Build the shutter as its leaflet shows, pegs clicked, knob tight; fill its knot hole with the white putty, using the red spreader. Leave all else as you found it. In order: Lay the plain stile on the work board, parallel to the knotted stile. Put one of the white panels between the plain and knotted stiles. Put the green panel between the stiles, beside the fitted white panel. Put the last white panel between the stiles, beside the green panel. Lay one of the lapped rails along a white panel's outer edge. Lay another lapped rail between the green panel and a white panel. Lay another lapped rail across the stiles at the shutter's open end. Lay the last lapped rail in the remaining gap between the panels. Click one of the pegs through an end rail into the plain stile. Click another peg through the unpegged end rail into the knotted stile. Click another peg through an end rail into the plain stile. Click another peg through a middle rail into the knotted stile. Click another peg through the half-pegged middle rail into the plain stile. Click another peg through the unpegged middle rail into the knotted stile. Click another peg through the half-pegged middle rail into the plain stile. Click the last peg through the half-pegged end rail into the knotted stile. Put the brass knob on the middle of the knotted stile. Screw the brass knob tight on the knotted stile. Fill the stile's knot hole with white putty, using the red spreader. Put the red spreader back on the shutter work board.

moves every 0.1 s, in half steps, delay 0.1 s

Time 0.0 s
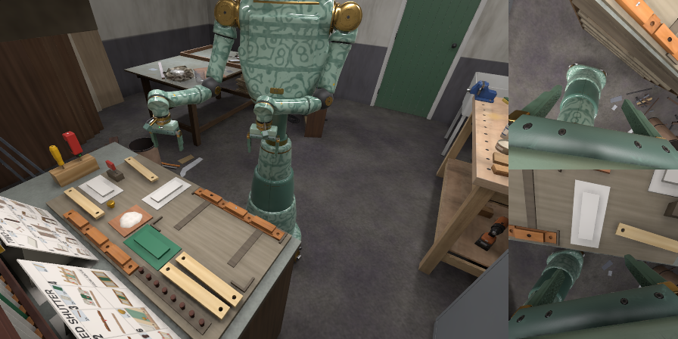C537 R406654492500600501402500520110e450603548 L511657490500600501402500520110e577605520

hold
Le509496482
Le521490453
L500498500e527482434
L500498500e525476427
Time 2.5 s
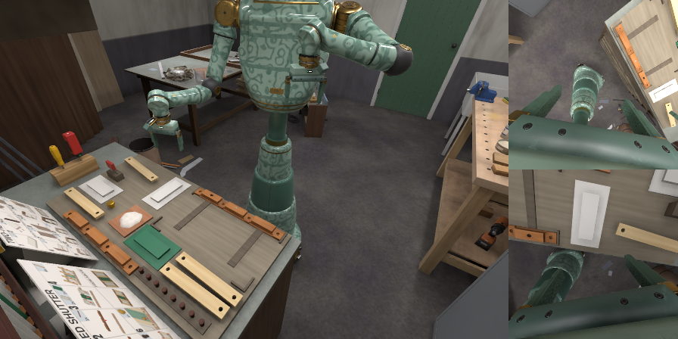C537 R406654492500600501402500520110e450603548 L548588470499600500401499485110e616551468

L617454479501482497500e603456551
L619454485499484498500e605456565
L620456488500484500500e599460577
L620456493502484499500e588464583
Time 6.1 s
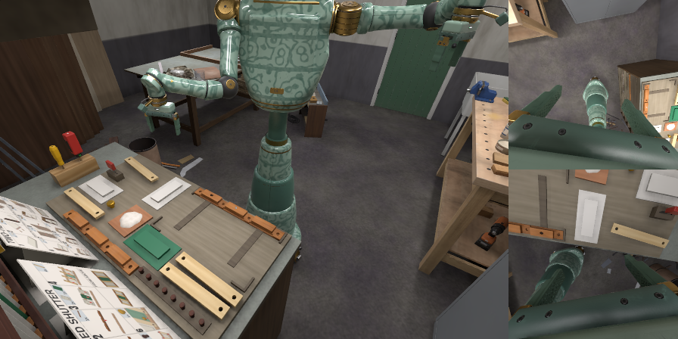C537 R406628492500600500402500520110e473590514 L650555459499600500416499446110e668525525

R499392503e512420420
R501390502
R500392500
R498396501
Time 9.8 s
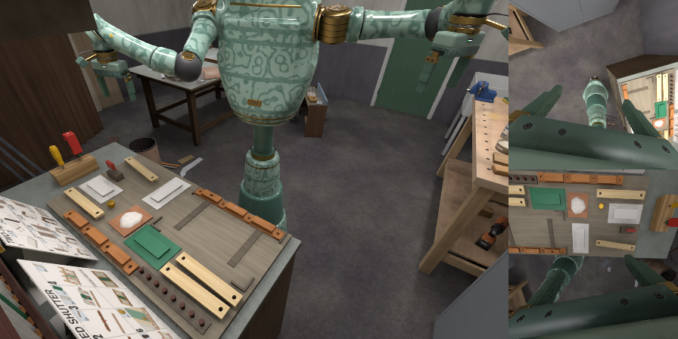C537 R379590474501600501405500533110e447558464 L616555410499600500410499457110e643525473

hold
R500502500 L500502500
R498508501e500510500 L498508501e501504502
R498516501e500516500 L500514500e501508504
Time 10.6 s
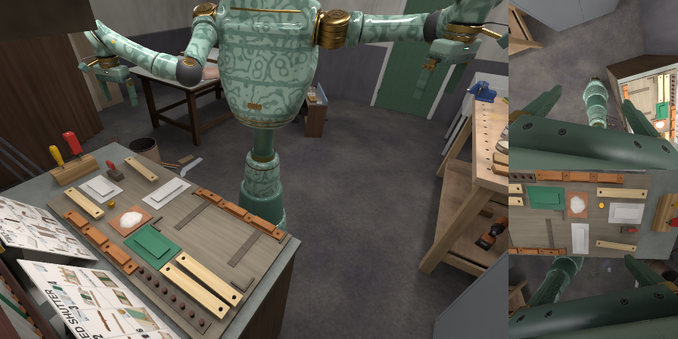C537 R379595474501600501406500533110e447563465 L617560410499600500410499457110e643528474

R499544503e501546502 L500542500e500528506
R501548502e501550502 L498546501e500528506
R500544500e500544500 L498544501e499532504
R500540500e499542498 L501542502e499532503
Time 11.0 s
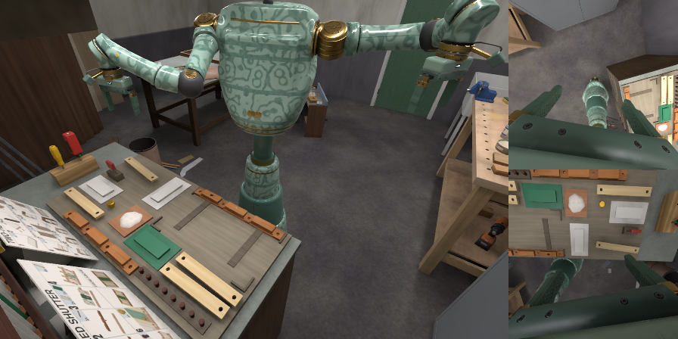C537 R379606474500600501406500533110e447575465 L616571410499600500410499457110e643536475

R500540500e499542498 L501540502e499532504
R501540502e499542498 L500540500e499534503
R500544500e499544498 L500542500e499534503
R500542500e499542498 L500542500e499532503
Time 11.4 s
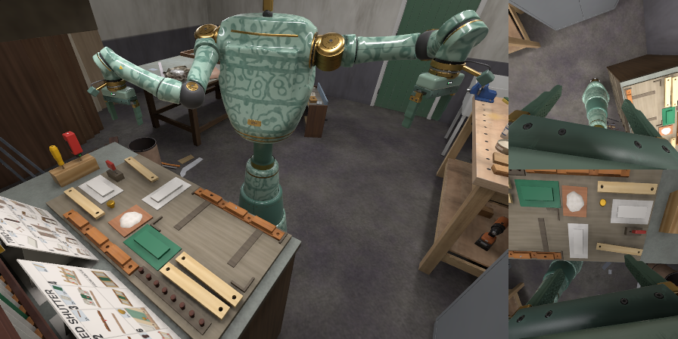C537 R379615474500600501406500533110e446585465 L616581410499600500410499457110e643543476

R500540500e499540498 L501540502e499532503
R500538500e499540498 L501538502e499528503
R501540502e499540498 L500538500e499528503
R499538503e499538496 L498538501e498526501
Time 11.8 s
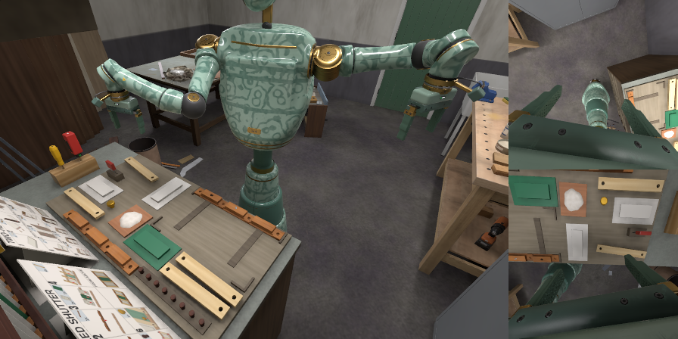C537 R379623474500600501405500533110e446592464 L617589410499600500410499457110e643549476

R500536500e499538496 L500538500e497526503
R500538500e499538496 L500536500e496528501
R500540500e499540496 L501540502e497528503
R500542500e499542496 L499542503e497526503
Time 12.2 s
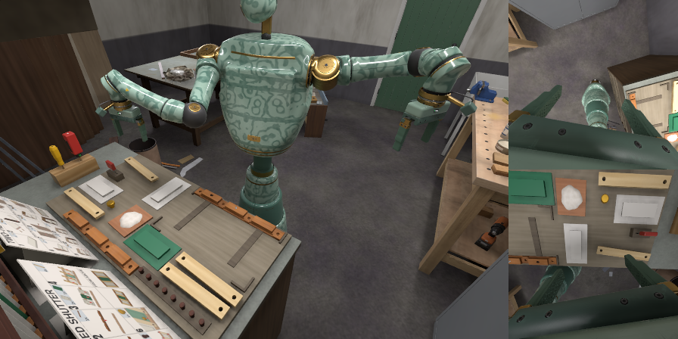C537 R379632474500600501405500533110e446600463 L617597410499600500410499457110e643555477

R500540500e499540496 L498540501e496526501
R500538500e499538496 L500536500e496524501
R500538500e499540496 L500538500e496524501
R501538502e498540494 L501538502e496524501
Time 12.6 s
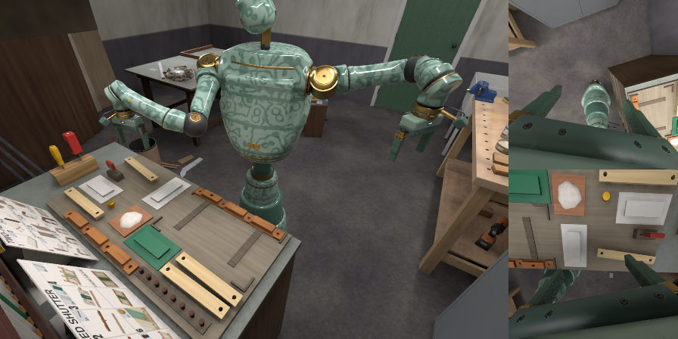C537 R379641474500600501406500533110e446610463 L616606410499600500410499457110e642560478

R499538503e498538492 L501536502e494524502
R498542501e498542492 L500540500502500499500e494526502
R500540500e499540492 L498540501e494526500
R500540500e499542492 L500542500e495524504
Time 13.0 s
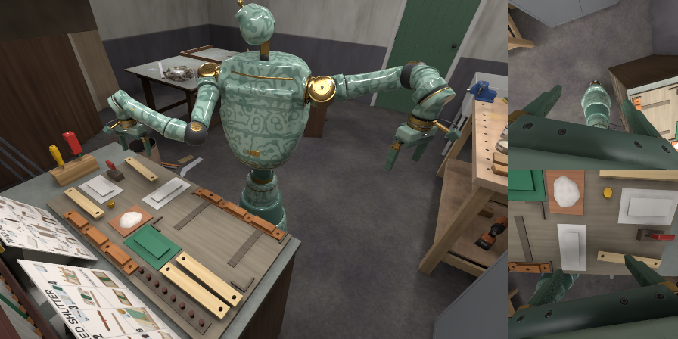C537 R379650474500600501405500533110e446619461 L616615410499600500410500457110e641566478

R501544502e498544494 L500544500e493526504
R501540502e498540492 L501538502e493524504
R500538500e499540492 L501538502e493524504
R500540500e498540492 L498540501e492524502
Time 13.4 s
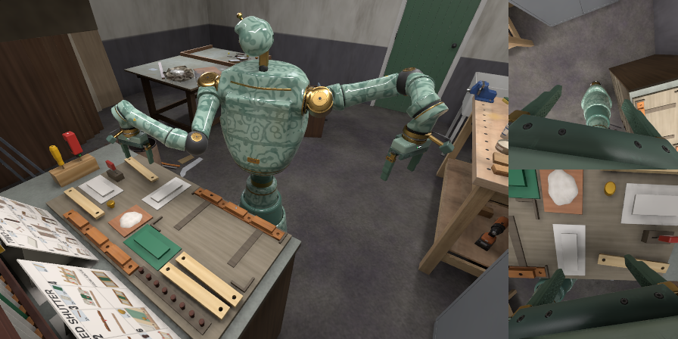C537 R379660474500600501405500533110e445630459 L617626410500600501410500457110e639573479

R500542500502500499500e498540492 L498540501e492524502
R500538500e497538490 L500538500e492522502
R500536500e497538490 L500538500e490522503
R500540500e497540490 L501540502e490522503
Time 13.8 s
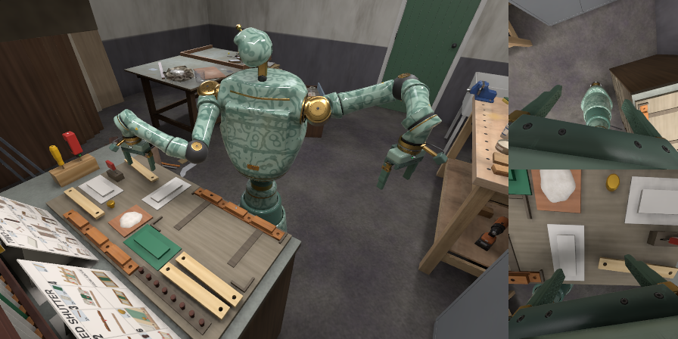C537 R379668474501600502406500533110e445637458 L616633410500600501410500457110e638577479

R500540500e497540490 L501538502e490522503
R501538502e496538489 L500536500e488520502
R501540502e496540489 L500540500e488522502
R500540500e496540489 L501540502e486522502
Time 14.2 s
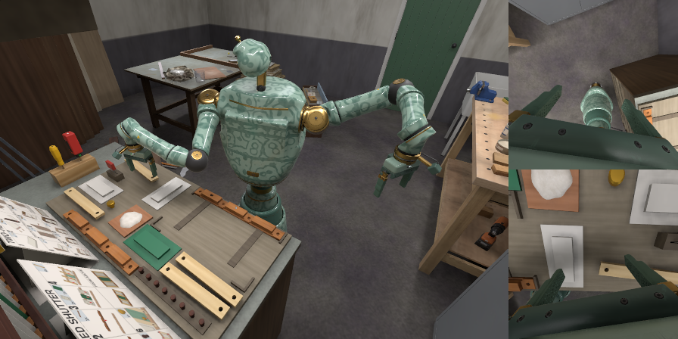C537 R379678474501600501405500533110e444648455 L616643410500600501410500457110e635583480

R500538500e496538487 L501538502e486520502
R501536502e495536485 L501534502e484518503
R501528502e494530483 L499528503e482518504
R498522501e495522485 L499522503e484512503
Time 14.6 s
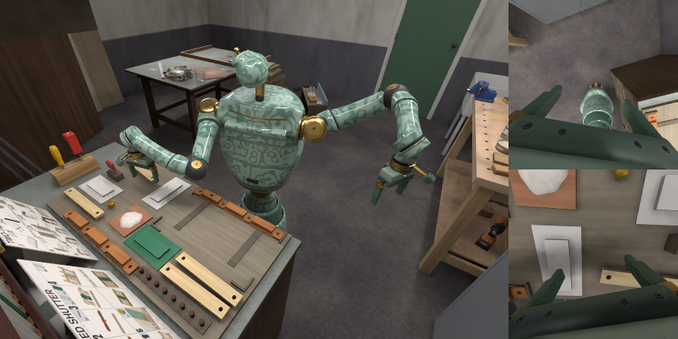C537 R379687474501600501406500533110e443656451 L617652410500600500410500457110e631587480

R498516501498500501500e498516492 L501516502e486502502
R501510502e499512498 L501510502e490494501
Le492492501
R501500502
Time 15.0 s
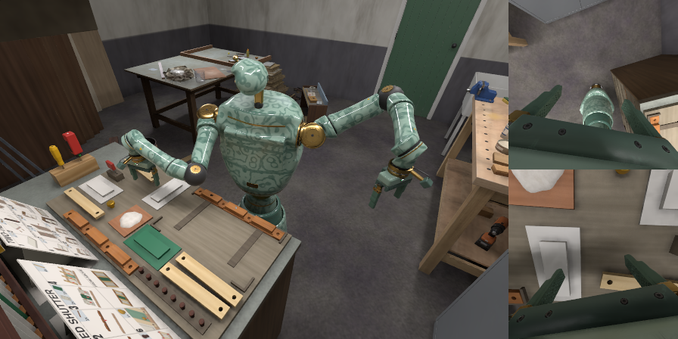C537 R379689474500600500406500533110e443658450 L616654410500600500410500457110e629587481

hold
hold
L501500502498500501500
R500500500
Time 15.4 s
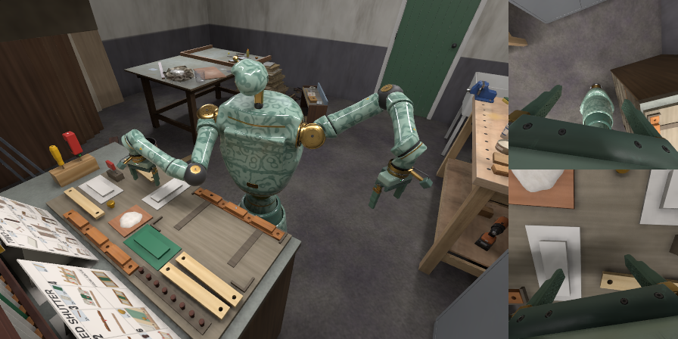C537 R379689474500600501406500533110e443658450 L616655410500600501410500457110e628587481

R500486500 L500500500
R500468500
R501446502
R501430502
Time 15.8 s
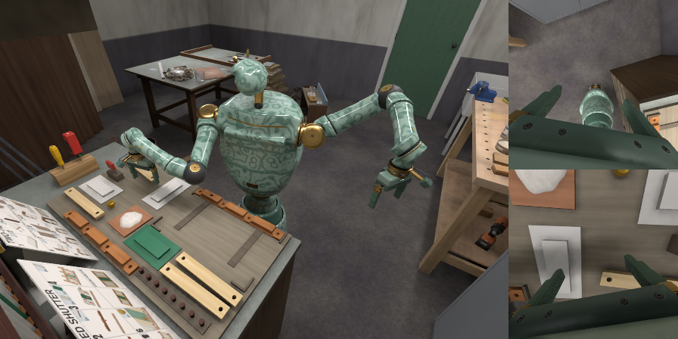C537 R379684474500600501405500533110e442651448 L616655410499600500410499457110e629587481

R501438502
R499458503
R498480501
hold
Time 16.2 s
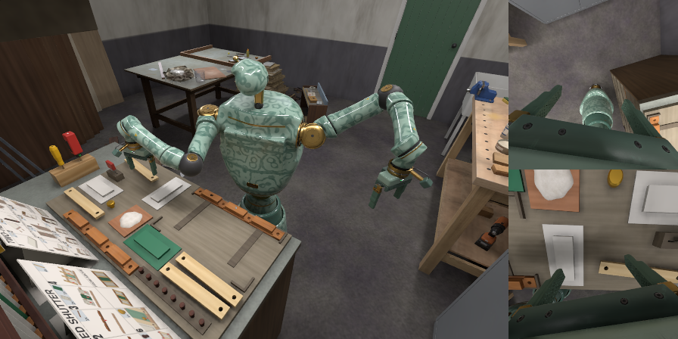C537 R379673474500600500406500533110e441642446 L617655410499600500410499457110e629587481

hold
hold
R497498503501500502500
R484496509504498505500
R469490521509496510500
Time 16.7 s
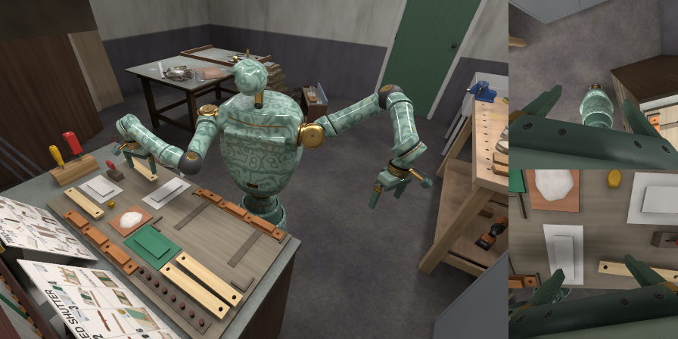C537 R379672474500600501405500533110e441642446 L616655410499600500410499457110e629587481

R452482532513492515500e472508505
R434474542519490521500e465508507
R419464554526490527500e454514513
R405452564531490532500e447520517
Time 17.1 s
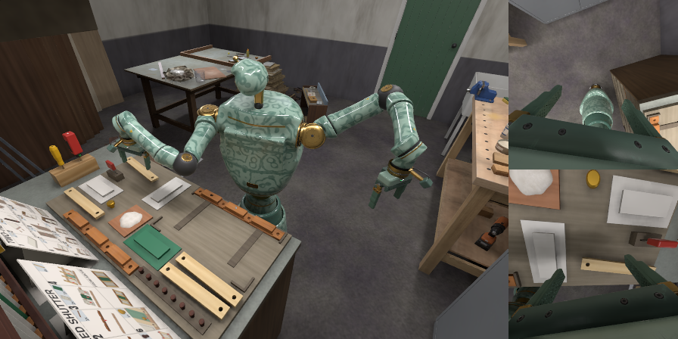C537 R368669481489599511405486527110e434643447 L616655410499600500410499457110e629587481

R392434570538488538500e438524522
R381412580546486544500e431528528
R377388582553486548500e426528537
R377362580561486552500e422530546
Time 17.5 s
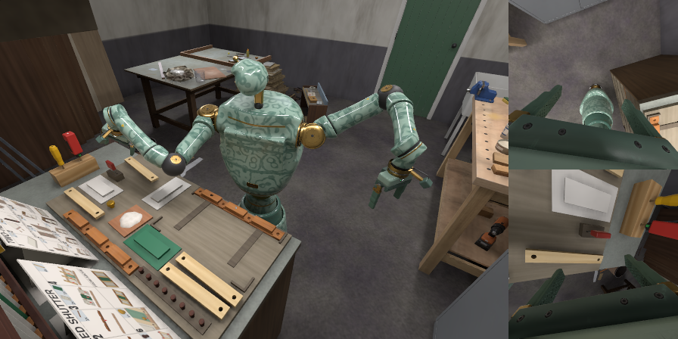C537 R342651499458582539412452506110e416648455 L616655410499600500410499457110e629587481

R382338570567484556500e421530555
R388314551574482560500e422528563
R402296528580482560500e420526572
R421290496585482561500e423522580
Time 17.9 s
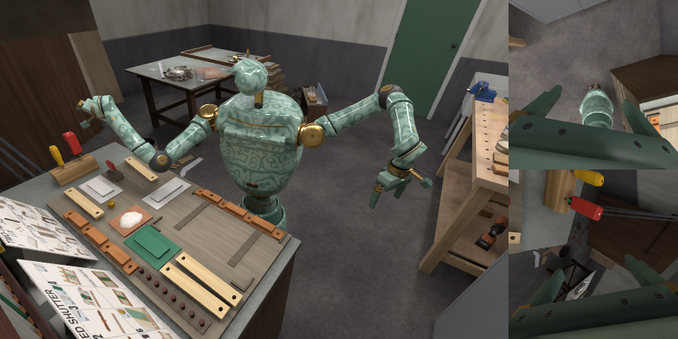C537 R319620512431539561435430470110e403652464 L616655410499600500410499457110e629587481

R437296461589480560500e428520589
R453314425592476557500
R466342395594474551500
R476378373595472547500
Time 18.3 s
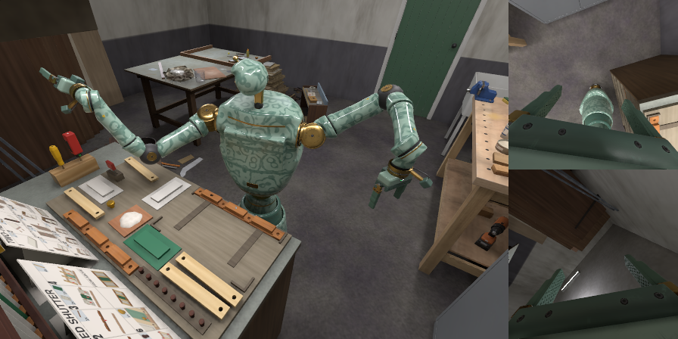C537 R304576504420468551470448420110e387654482 L616655410499600500410499457110e629587481

R481422363591472540500
R480464361589470534500e457482608
R480504372586470527500e462474611
R478538394584472519500e472470603
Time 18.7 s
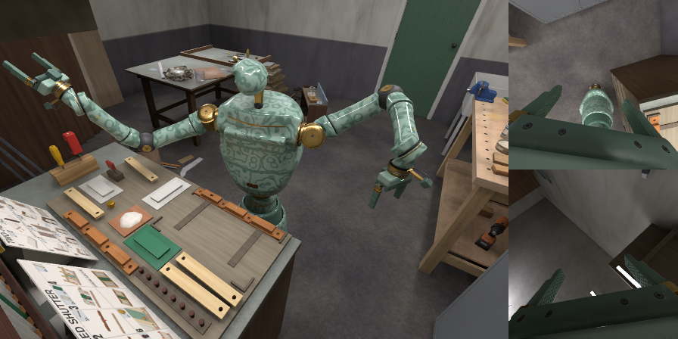C537 R299557476431427498496507400110e377651503 L616655410499600500410499457110e629587481

R477562417578474513500
R477574442570476507500
R475580468564480502500
R476580491557482501500e498454572
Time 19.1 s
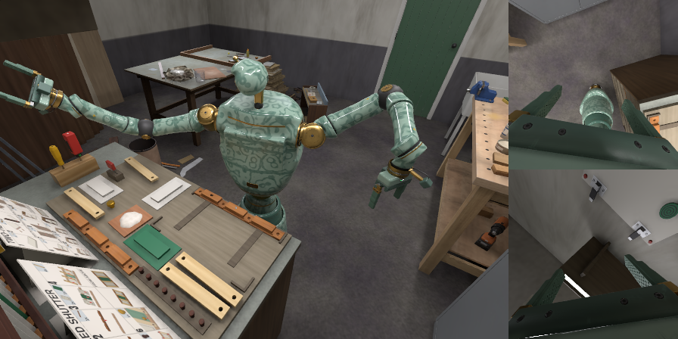C537 R294569457444438446510560421110e373644522 L616655410499600500410499457110e629587481

R480574509549486497500
R483564520541490497500
R489554525534490495500
R492542526528492495500e505468536
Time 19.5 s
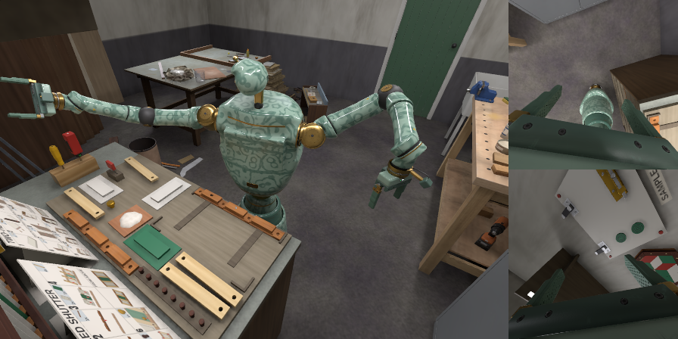C537 R289586458451466420519586452110e373634537 L616655410499600500410499457110e629587481

R493530525522496497500
R496520520514498498500
R499512511508498498500
R499504504
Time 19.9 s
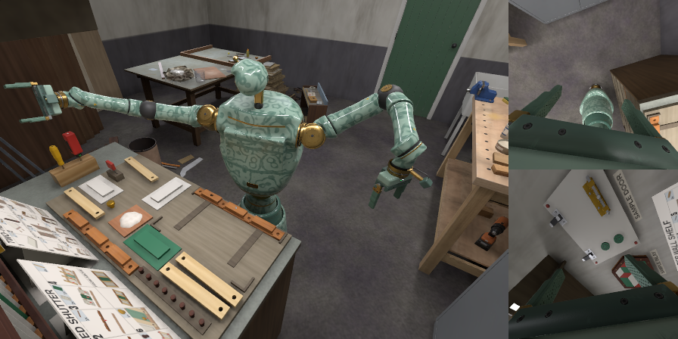C537 R288592463453479414523591465110e374630541 L616655410499600500410499457110e629587481

hold
hold
R501502497503500501500
R506520486507496502500
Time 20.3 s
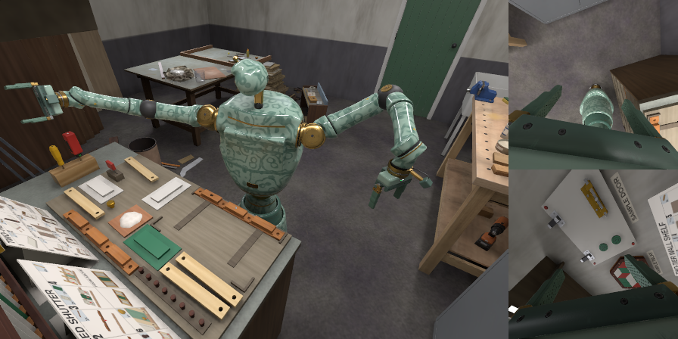C537 R288593463453480414523591466110e374629541 L616655410499600500410499457110e629587481

R516552459515490501500
R531590427527482504500e494518475
R553624399540472508500
R580650377550464511500
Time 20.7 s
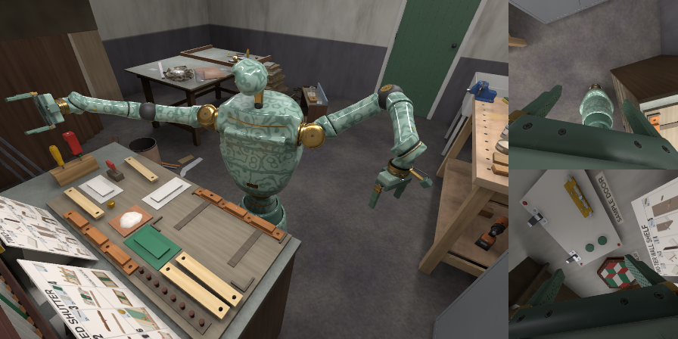C537 R291604454460490409524595480110e373632538 L616655410499600500410499457110e629587481

R609670362558454517500e494534430
R633672360564444523500e501524420
R656666370569438532500e503518406
R661652393572434540500e510508402
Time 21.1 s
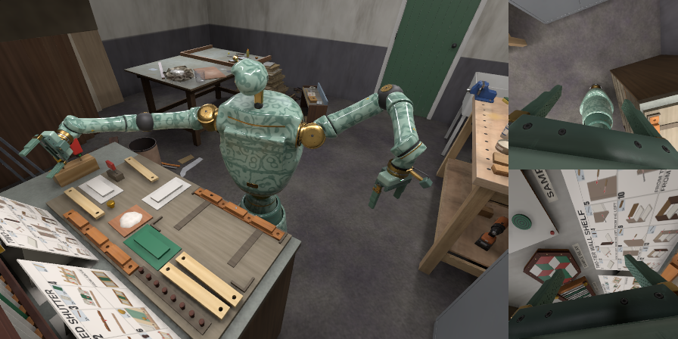C537 R313640425492528404510596528110e372639523 L616655410499600500410499457110e629587481

R651630420572432548500e515490398
R624600449570436553500e521478401
R592568472565444557500e524470410
R561540487558450557500e529466419
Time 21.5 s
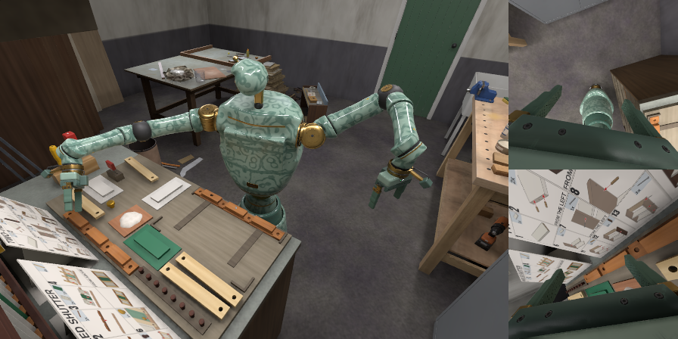C537 R345670405514576436457563565110e375638502 L616655410499600500410499457110e629587481

R532514496548460552500e527464434
R515496501538470547500e521468449
R505488503528480535500e518474465
R501490502517488520500
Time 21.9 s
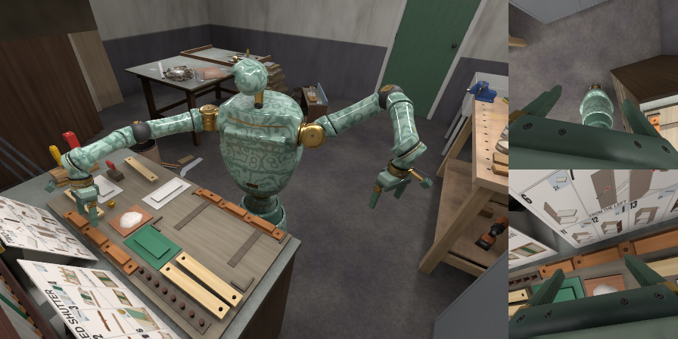C537 R354674403491596474419508558110e381630486 L616655410499600500410499457110e629587481

R501494502507496508500
hold
hold
R500512500
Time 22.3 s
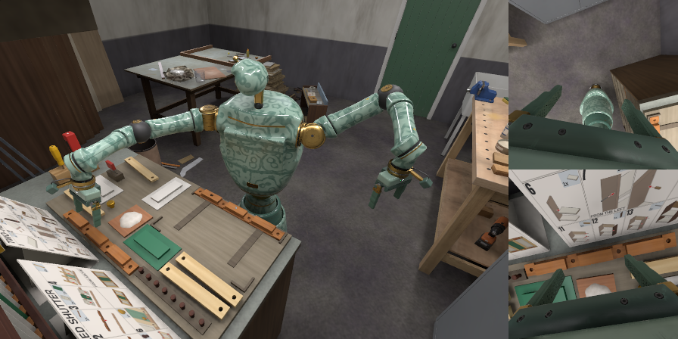C537 R354673404485597479417500556110e382629485 L616655410499600500410499457110e629587481

R500528500
R500550500
R498562501
R498552501
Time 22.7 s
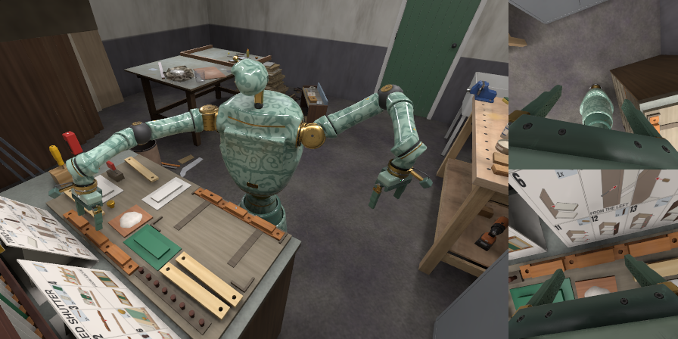C537 R354679403486597479417500556110e381632485 L616655410499600500410499457110e629587481

R500534500
R503516501
hold
hold
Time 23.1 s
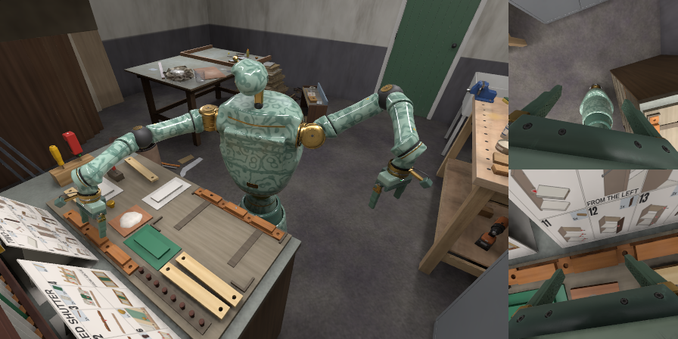C537 R354688403486597479417500556110e381636485 L616655410499600500410499457110e629587481

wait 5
R498504501
R498510501500498500500
R498520501
R497528499
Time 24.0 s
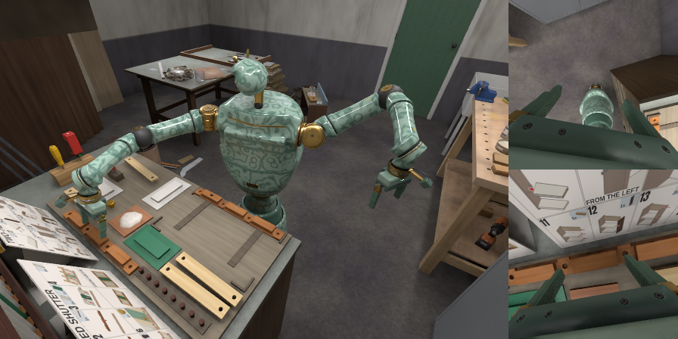C537 R354689404486597478417500555110e382636485 L616655410499600500410499457110e629587481

R499532498
R500532500
R498522501
R499514503
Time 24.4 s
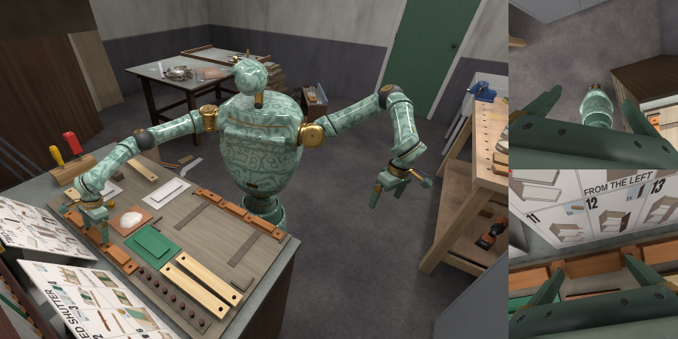C537 R354696403486597479417500555110e382640484 L616655410499600500410499457110e629587481

hold
hold
hold
R500498500500500500479
